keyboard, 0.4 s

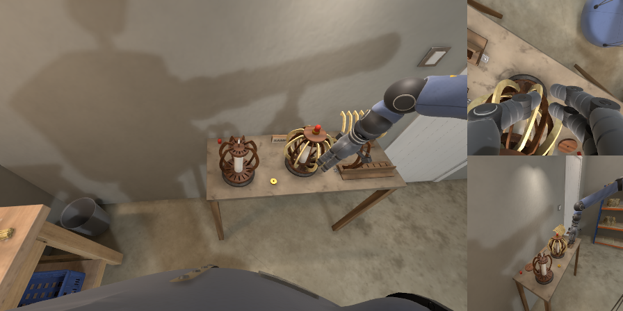R 377 655 455, -14 98 12, -84 -5 -55, 11, tips 0 -17 177, 15 16 178, -15 16 178. Base. Head 8 53. Camera 869, 0 80 60, 100 1 0

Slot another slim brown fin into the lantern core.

> d105 f5 w10 q10
